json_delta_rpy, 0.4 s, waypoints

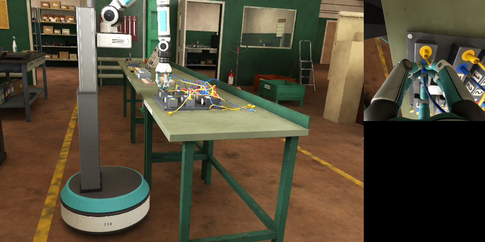R 364 -122 945, 0 0 -100, 66 -76 0, 13, tips 0 -15 147, 13 -4 147, 8 12 147, -8 12 146, -14 -4 147. Base. Camera -41 -2034 1259, 26 93 -26, 96 -26 4

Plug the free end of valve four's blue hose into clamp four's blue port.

{"arm": {"position": {"x": 0.0, "y": -0.2, "z": 9.4}, "rotation": {"roll": 0.0, "pitch": 0.1, "yaw": 0.0}, "grip": 0.14, "thumb": {"thumb_x": 0.0, "thumb_y": -4.3, "thumb_z": -0.5}, "index": {"index_x": 7.6, "index_y": -3.0, "index_z": 0.4}, "middle": {"middle_x": 2.9, "middle_y": 3.7, "middle_z": -0.7}, "ring": {"ring_x": -2.6, "ring_y": 3.5, "ring_z": 0.6}, "little": {"little_x": -4.3, "little_y": -2.2, "little_z": -0.1}}, "base": {"forward": 0.1, "left": 0.0, "turn_left": 0.0}}
